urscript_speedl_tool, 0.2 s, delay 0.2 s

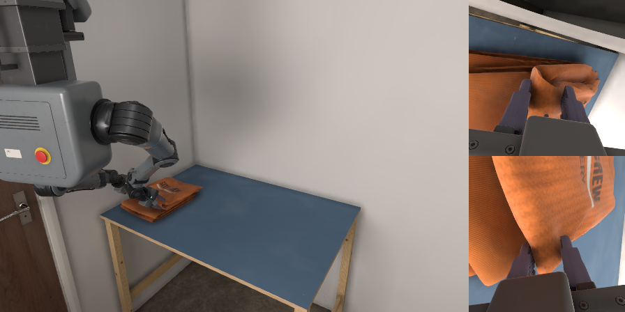R -392 814 1418, 39 70 60, 39 -71 58, 36. L -571 811 1561, 31 70 64, 30 -71 64, 40. Base. Camera 892, 0 37 93, 100 1 0

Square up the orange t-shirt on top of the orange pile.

speedl(in_tool([0.000, -0.015, 0.001, 0.00, 0.00, 0.00]), a=5) # right
rq_move(195) # right
speedl(in_tool([-0.001, -0.019, -0.002, 0.00, 0.00, 0.00]), a=5) # left
rq_move(190) # left
set_base([0.000, 0.000, 0.00])
